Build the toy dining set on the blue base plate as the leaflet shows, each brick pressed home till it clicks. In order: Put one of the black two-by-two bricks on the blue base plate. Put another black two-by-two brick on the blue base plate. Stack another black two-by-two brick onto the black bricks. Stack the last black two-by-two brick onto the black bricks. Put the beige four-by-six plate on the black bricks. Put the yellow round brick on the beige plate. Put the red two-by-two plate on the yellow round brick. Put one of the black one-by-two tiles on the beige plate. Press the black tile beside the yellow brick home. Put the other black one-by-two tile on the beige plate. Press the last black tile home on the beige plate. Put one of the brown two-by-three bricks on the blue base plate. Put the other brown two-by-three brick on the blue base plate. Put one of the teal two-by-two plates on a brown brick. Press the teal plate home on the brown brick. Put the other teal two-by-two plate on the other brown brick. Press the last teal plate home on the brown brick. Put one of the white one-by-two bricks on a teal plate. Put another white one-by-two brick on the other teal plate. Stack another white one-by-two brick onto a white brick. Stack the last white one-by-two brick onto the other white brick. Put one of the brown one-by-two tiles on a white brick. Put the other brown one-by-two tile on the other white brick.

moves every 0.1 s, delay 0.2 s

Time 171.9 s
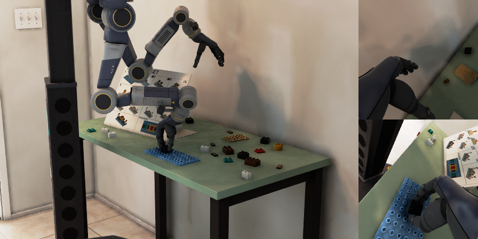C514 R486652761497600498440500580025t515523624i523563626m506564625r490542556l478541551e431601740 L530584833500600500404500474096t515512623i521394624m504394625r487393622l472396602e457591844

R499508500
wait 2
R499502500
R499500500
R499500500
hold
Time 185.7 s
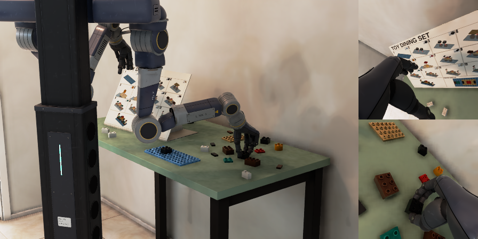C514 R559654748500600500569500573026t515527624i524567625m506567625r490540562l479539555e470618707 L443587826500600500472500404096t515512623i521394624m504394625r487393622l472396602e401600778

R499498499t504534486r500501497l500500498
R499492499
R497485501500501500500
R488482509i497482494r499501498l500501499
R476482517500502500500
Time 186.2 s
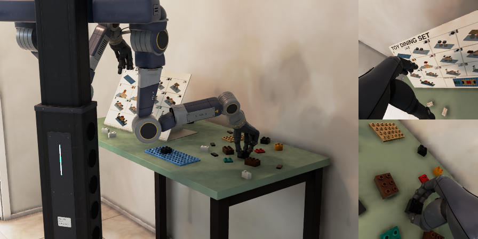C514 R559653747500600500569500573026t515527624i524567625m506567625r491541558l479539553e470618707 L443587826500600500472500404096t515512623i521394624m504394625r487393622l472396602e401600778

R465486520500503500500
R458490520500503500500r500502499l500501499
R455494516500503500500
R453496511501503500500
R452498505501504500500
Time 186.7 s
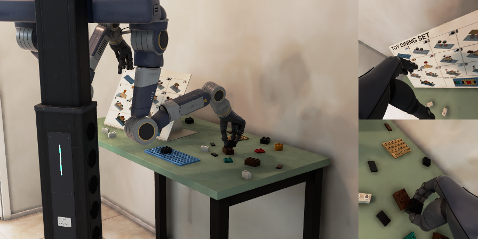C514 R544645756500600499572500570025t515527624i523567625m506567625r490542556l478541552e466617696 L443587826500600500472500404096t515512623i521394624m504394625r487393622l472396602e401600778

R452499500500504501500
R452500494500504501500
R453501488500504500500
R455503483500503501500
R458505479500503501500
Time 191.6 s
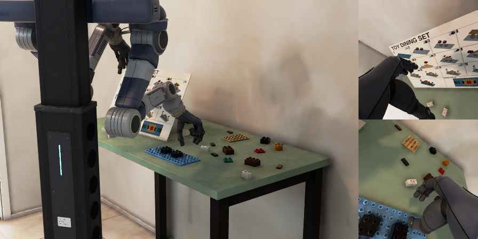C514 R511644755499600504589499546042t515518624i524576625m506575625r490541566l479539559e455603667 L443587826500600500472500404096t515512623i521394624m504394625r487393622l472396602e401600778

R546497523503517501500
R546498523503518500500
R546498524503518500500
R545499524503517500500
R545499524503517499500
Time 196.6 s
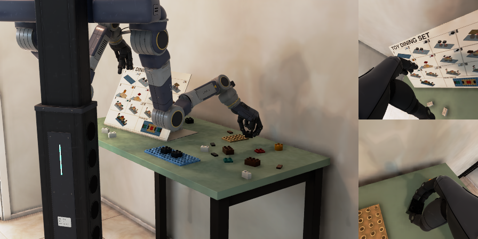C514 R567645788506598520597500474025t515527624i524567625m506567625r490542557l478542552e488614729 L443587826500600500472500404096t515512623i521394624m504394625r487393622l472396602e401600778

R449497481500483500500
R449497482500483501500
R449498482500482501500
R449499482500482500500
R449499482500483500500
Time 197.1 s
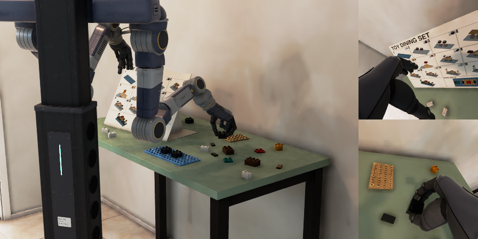C514 R538643778499598521600499507025t515527624i524567625m506567625r490543556l478541551e472618705 L443587826500600500472500404096t515512623i521394624m504394625r487393622l472396602e401600778

R450499482500483501500
R450500482500483501500
R450500482500483500500
R450501481500483500500
R453502482500484500500
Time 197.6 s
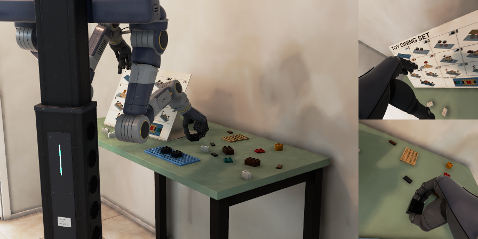C514 R510643768492598519592499539025t515527624i524567625m506567625r490543556l478541551e461611679 L443587826500600500472500404096t515512623i521394624m504394625r487393622l472396602e401600778

R458502485500486500500
R468503489500490501500
R481506493500494501500
R491506496500497500500
R496503498
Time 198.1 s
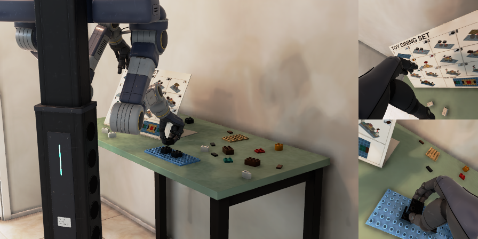C514 R488645761488598517579500561025t515527624i524567625m506567625r490543556l478541551e459598659 L443587826500600500472500404096t515512623i521394624m504394625r487393622l472396602e401600778

hold
hold
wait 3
R501500499
hold
hold
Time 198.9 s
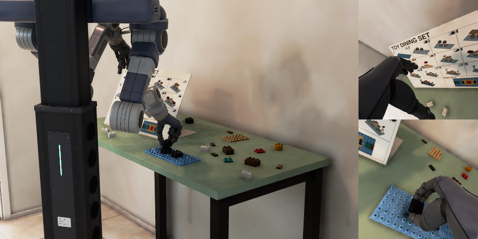C514 R486646760487598517578500562025t515527624i524567625m506567625r490543556l478541551e459597657 L443587826500600500472500404096t515512623i521394624m504394625r487393622l472396602e401600778

hold
R498501499
R498502499501500500500
R499502499
R499502499
R499504499
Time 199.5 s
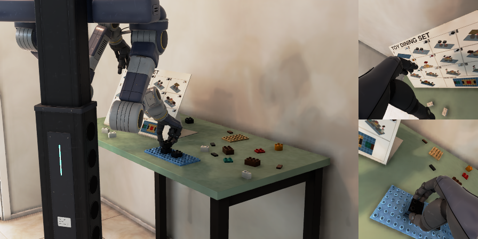C514 R486647760487598517578499562025t515527624i524567625m506567625r490543556l478541551e459596657 L443587826500600500472500404096t515512623i521394624m504394625r487393622l472396602e401600778

R499506499e503501500
R500507499
R500509499
hold
hold
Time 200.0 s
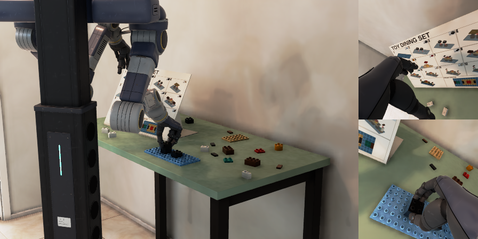C514 R486648760488598518578499562025t515526624i524567625m506567625r490543556l478541551e459596656 L443587826500600500472500404096t515512623i521394624m504394625r487393622l472396602e401600778

R499503499
R499500499
hold
hold
hold
hold
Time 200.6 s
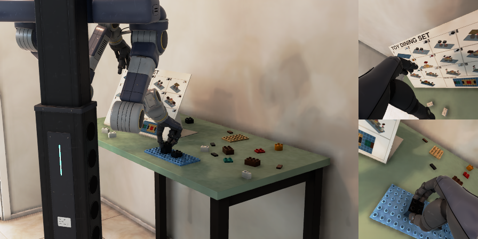C514 R486648760487598517578499562025t515526624i524567625m506567625r490543556l478541551e459596656 L443587826500600500472500404096t515512623i521394624m504394625r487393622l472396602e401600778

Li501500500r500508501l500501501
Li502500500m501500500r500538496l502520507
Lm502500500r502563471l505552498
Li502500500r502553450l507562471
Lr502526452l505540452
Ll502513464
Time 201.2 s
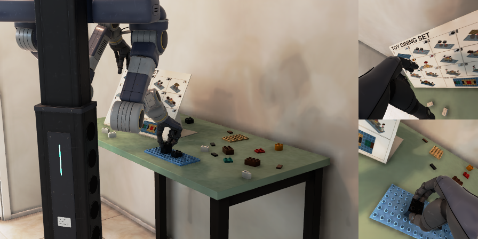C514 R486648760487598517578499562025t515526624i524567625m506567625r490543556l478541551e459596656 L443587826500600500472500404096t515512623i523395624m505394625r488448605l475435607e401600778

Ll500500483
Lr501499497
Rt501518495i499491497m500492497 Ll500499497
Rt500499500i500499500m500499500
Rt500499500i500501500m500501500
Rt500498500i500503500m500503500
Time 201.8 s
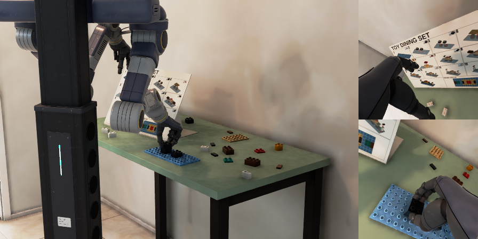C514 R486648760487598518578499562026t515526624i524567625m506567625r490543556l478541551e459596656 L443587826500600500472500404096t515512623i524395624m506394625r490460566l478461561e401600778

Rt500497500i500504500m500504500 Ll501500500
Rt500493500i500507500m500507500r500499502l500499501
R500499499t500494500i500504500m500504500r500497503l501497503
Rt500497500r500498506l501498505
Rr500499504
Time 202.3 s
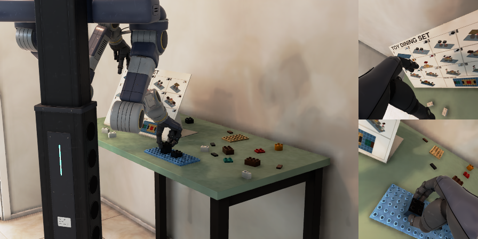C514 R486649760487598517578499562036t515521624i524572625m506572625r490542556l478541551e459596656 L443587826500600500472500404096t515512623i524395624m506394625r490459566l479461560e401600778

Rt500501500r500500503
R499495499r500500502l500500502 L497499499500502500500t500492501i500511501m500508500
R499486499r500500502 L494497500500504500500t500488501i500515501m500512500
R502475500500498500500r500500502l500500502 L488496501500508500500t500488501i500513500m500512500
R506465500499495500500r500500502 L483497502500513500500t500488500i500511500m500512500
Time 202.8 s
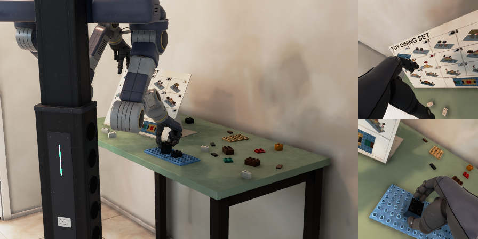C514 R486648760487598517578499562041t515519624i524574625m506575625r490540562l479539556e459596656 L443587826500600500470500405096t515510624i524398625m506396625r490459566l479461560e401600778

R512466499498490499500r500500502l501500502 L479498503500516500500t500487500i500512500m500512500
R517474499498485498500 L477498503500518500500t500488500i500512500m500512500
R520482500499483498500r500500501 L476498503500518500500t500488500i500505500m500512500
R521487500499482498500 L476499503500518500500t500496500i500504500m500505500
R521490499498481498500 L476499503500518500500t500497500m500505500e479499509
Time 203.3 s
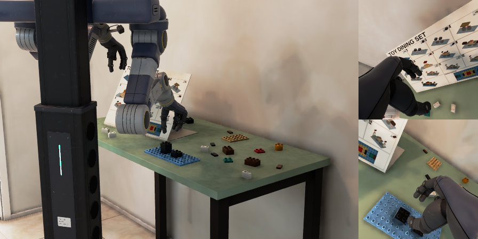C514 R491632760486598513568500573041t515519624i524574625m506575625r490540565l479539559e464599658 L433585828500600500447500415056t515490624i524420625m506416625r490459566l479461560e395601780

R521492499498481497500 L476500503500518500500t500501500i500501500m500501500e468498512
R521493499499482497500 L476500503500518500500t500491499i499505499m500506499r500500499l500500499e464497512
R521494499499482497500 L475500503499518500500t500498500i500501500m500501500r499500500e466495510
R521495499499482497500 L476500503499518500500t500491499i500505500m500504499r500500499e467494509
R522496499499482497500 L477500503500519499500t500502500i500498500m500498500r500501500e468494507
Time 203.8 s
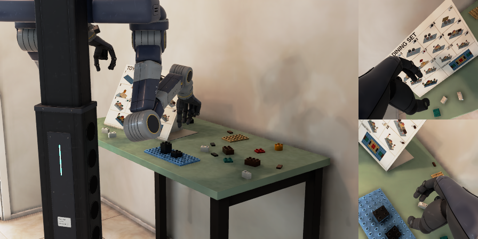C514 R504627759487599506539500592041t515519624i524574625m506575625r490540566l479539559e470607668 L420585830500600500421500438044t515483624i524424625m506425625r490459566l479461560e381601785

R520497499500483497500 L478501502500517499500e471494505
R517498499500485498500 L481501502500514500500r500500501e476493504
R515499498499487497500 L484500502500513500500l500500501e479493503
R512500498499489498500 L486500501500511500500e482493503
R509500498500491499500e490500564 L488501501500508500500e486495502
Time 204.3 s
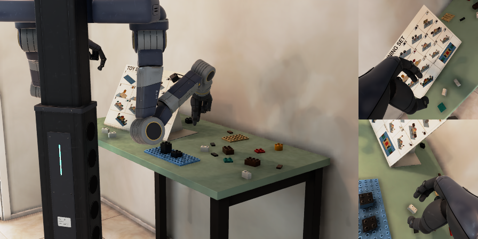C514 R515625759491600501507499600041t515519624i524574625m506575625r490540566l479539559e472617692 L408586832500600500405500467041t515481624i523424625m506425625r490460566l479461559e365597789

R507499499500493499500e500497539 L490501501500507500500e489495502
R508499498499494498500e508498521 L492500500500507500500e489495502
R509499498500493498500e513500506 L492500499500507500500e489495502
R509499499500493499500e517501495 L491500500500506500500e489494501
R508500499500494499500e516501491 L492500500500506500500e490494501
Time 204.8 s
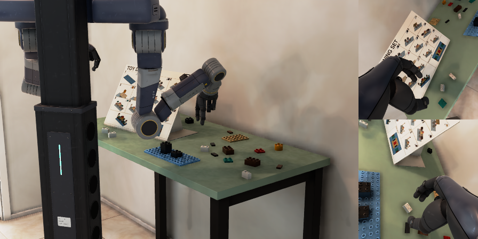C514 R520625759494600500490500599041t515519624i524574625m506575625r490540566l479539559e470618719 L402586834500600500401500484042t515482624i523424625m506424625r490460566l479461560e357594790

R507501499500494499500e515501490 L492500500500506500500e490495501
R507501499501494499500e515501490 L491501501500506500500e490494501
R507500498501494499500e514500491 L492501501500507500500e490494501
R507500499500494499500e515499491 L492501500500507500500e491494501
R509501499500492499500e518499490 L489501500500508500500e488492501
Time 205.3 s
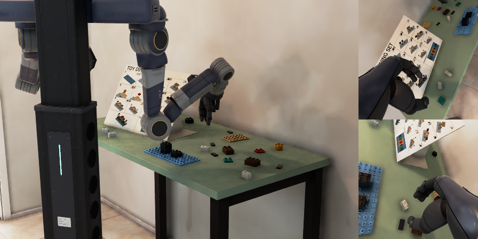C514 R525625759496600499477500597041t515519624i524574625m506575625r490540566l479539559e479618715 L397587834500600500400500496042t515482624i523424625m506424625r490460566l479461560e351591790

R514502499501488498500e524497488 L483502502500513500500e480487501
R516504498501486498500e525496489 L479504503500516500500e476482501
R513506497501488498500e519496492 L479506503500517500500e477481500
R509506498501492499500 L481508502500515500500e481484500
L484511501500511500500e487490498
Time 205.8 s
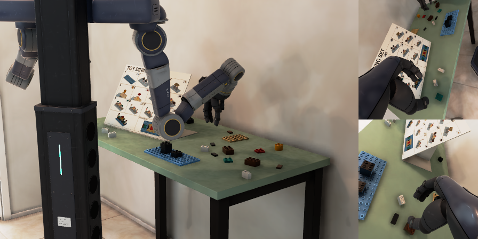C514 R531626758499600499459500591041t515519624i524574625m506575625r490540566l479539559e490617709 L389588836500600500402500518042t515482624i523424625m506424625r490460566l479461560e342585791

L490510500500508500500e493495498
L495505500
hold
hold
hold
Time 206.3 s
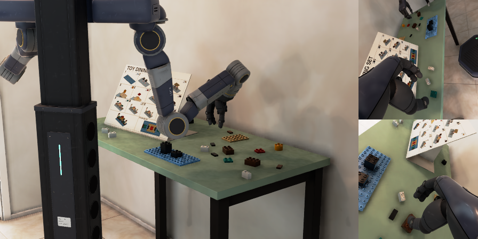C514 R534628758500600500452500588041t515519624i524574625m506575625r490540566l479539559e493616708 L382593837500600499407500537042t515482624i523424625m506424625r490460566l479461560e335580790

hold
L500499498
hold
L500499498
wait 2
L500499499
R500496499e501496500 L500496499e500495501
R500488499e501489500 L500488499e500488501
R500481499e501482500 L500480499e500481501
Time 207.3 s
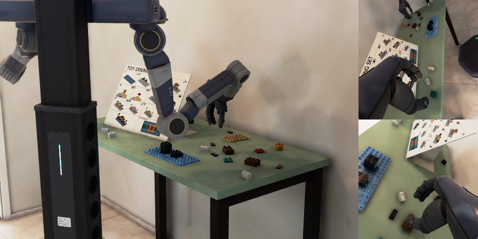C514 R534628758500600500453500588041t515519624i524574625m506575625r490540566l479539559e493616708 L382593837500600499407500536042t515482624i523424625m506424625r490460566l479461560e335580790

R500476499e502479500 L500476499e500477502
R500474499e503479500 L500474499e500477502
R500478499e502480500 L500478499e501479501
R500483499e499481500 L500482499e501481500
R500489499e496482500 L500488499e500485498
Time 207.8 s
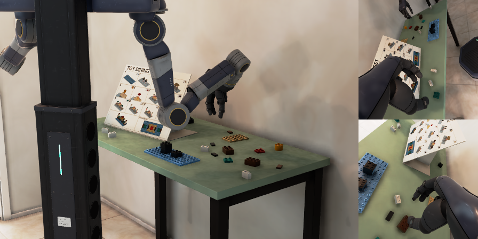C514 R534617758500600500453500588041t515519624i524574625m506575625r490540566l479539559e494607708 L382582837500600499407500536042t515482624i523424625m506424625r490460566l479461560e335570790

hold
hold
hold
hold
hold
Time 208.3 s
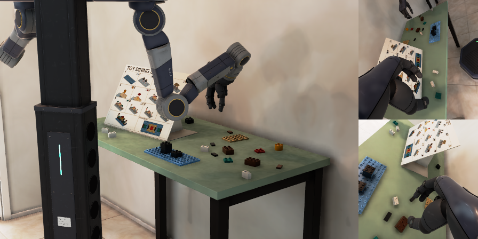C514 R534612758499600500453500588041t515519624i524574625m506575625r490540566l479539559e493600708 L382577837500600499407500536042t515482624i523424625m506424625r490460566l479461560e335564790

B501500499
B506503494
B514509486
B523514477
B530519469
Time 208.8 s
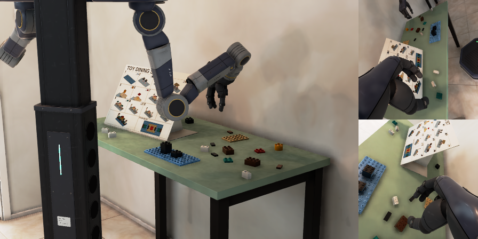C514 R534612758500600500454500589041t515519624i524574625m506575625r490540566l479539559e493600709 L384576838500600500407500537042t515482624i523424625m506424625r490460566l479461560e335564792

B537523462
B544526456
B549528450
B553530446
B555532444
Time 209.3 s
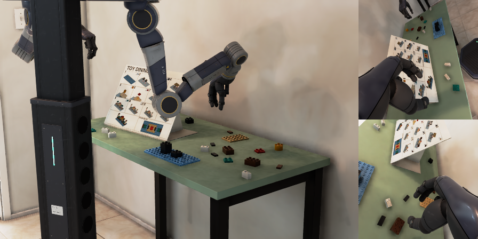C514 R535612764500600500467500594041t515519624i524574625m506575625r490540566l479539559e488600720 L398577865500600500414500550042t515482624i523424625m506424625r490460566l479461560e343564822

B557533442
B558532442
B557532443
B554531445
B550529448
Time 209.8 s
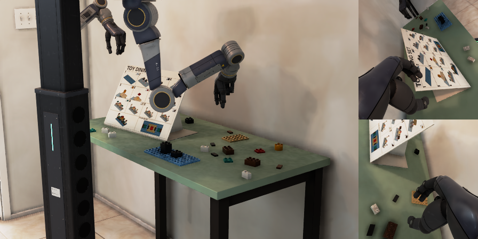C514 R540612773500600500488500599041t515519624i524574625m506575625r490540566l479539559e484600739 L428577902500600499427500568042t515482624i523424625m506424625r490460566l479461560e364564871

B545526454
B539523460
B533520466
B526516473
B518511481
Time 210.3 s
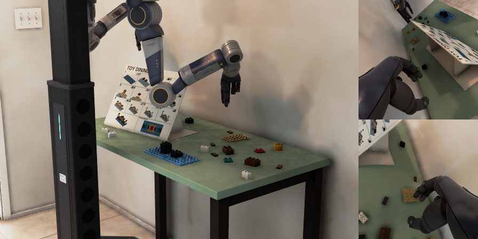C514 R545612779500600500507500600041t515519624i524574625m506575625r490540566l479539559e483600757 L459577926500600499440500580042t515482624i523424625m506424625r490460566l479461560e391564909

B509506490
hold
L498498496
hold
hold
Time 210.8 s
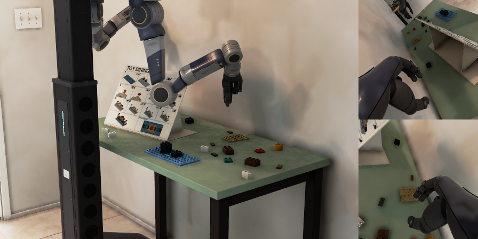C514 R546612780500600500512500599041t515519624i524574625m506575625r490540566l479539559e484600762 L467577931500600499444500583042t515482624i523424625m506424625r490460566l479461560e401564920

hold
hold
hold
hold
hold
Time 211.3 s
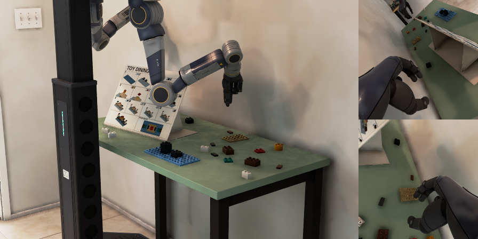C514 R546612780499600500511500599041t515519624i524574625m506575625r490540566l479539559e484600762 L467577931500600499444500583042t515482624i523424625m506424625r490460566l479461560e402564920

Le492490505
R500500500 Le482480509
Le480474511
Le481471510
L499499499e482468509
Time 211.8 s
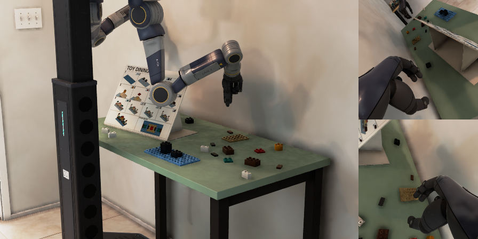C514 R546612780500600500512500599041t515519624i524574625m506575625r490540566l479539559e484600762 L467577931499600500444500583042t515482624i523424625m506424625r490460566l479461560e397560922

Le485467508
Le487467506
Le490465505
Le493462504
Le495464502
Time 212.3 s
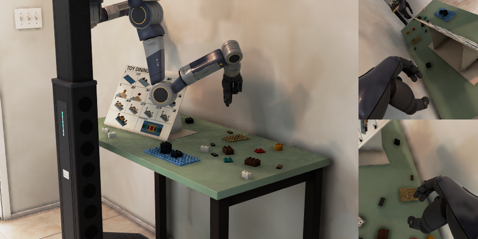C514 R546612780500600500512500599041t515519624i524574625m506575625r490540566l479539559e484600762 L467577931499600500444500583042t515482624i523424625m506424625r490460566l479461560e388543926

Re499499500 Le499464501
Le501462499
Le504464498
Le504476498
hold
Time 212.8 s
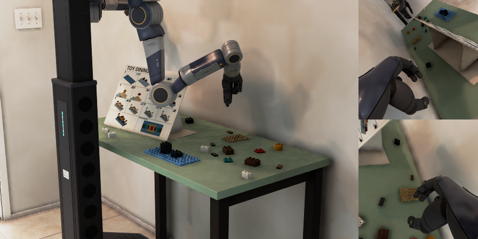C514 R546612780500600500512500599041t515519624i524574625m506575625r490540566l479539559e484600762 L467577931499600500444500583042t515482624i523424625m506424625r490460566l479461560e385521927

hold
hold
L505500492
L513500483500501499500
L521499474501502498500e511497502
